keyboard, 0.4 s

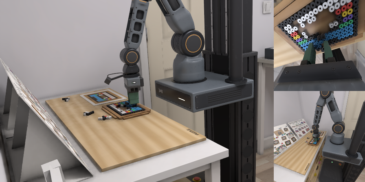R -46 373 1278, 0 100 -1, -19 1 98, 25. Base. Camera 1208, -2 25 97, 100 8 0

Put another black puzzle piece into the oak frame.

> a1 f4 w4 e2 x6
